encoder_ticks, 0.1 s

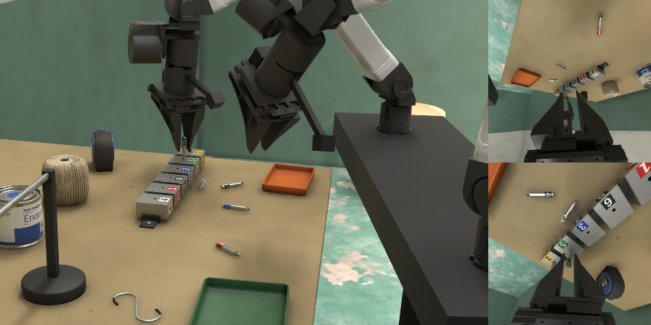R joints 18 42 72 64 100 81, 482 -149 61, 9 -16 -98, 89 45 1, 18. L joints 29 -3 121 26 74 -21, 358 98 142, 36 -52 -78, 82 57 0, 24. Camera 419 1121 461, -4 -95 -32, -100 2 4
2253,2530,2863,2777,3186,2972,18,2379,2010,3426,2345,2889,1810,24

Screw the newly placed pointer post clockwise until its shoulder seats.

2256,2530,2864,2732,3164,2685,18,2379,2010,3426,2345,2889,1810,24
